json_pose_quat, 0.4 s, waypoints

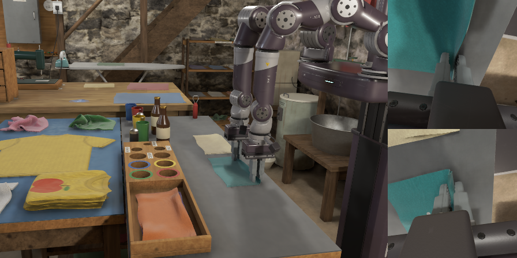R 386 -97 14, 0 0 -100, -100 -1 0, 10. L 382 93 14, -1 0 -100, -100 0 1, 12. Base. Camera 814 1108 486, -20 -94 -28, -98 20 3
{"right": {"position": [0.386, -0.097, 0.014], "rotation": [0.001, -0.710, 0.704, 0.000], "gripper": 0.010}, "left": {"position": [0.382, 0.093, 0.014], "rotation": [0.001, 0.706, -0.709, -0.002], "gripper": 0.012}, "base": [0.000, 0.000, 0.000]}

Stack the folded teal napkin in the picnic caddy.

{"right": {"position": [0.391, -0.097, 0.012], "rotation": [0.000, -0.710, 0.704, 0.000], "gripper": 0.008}, "left": {"position": [0.388, 0.093, 0.013], "rotation": [0.002, 0.705, -0.709, -0.003], "gripper": 0.008}}
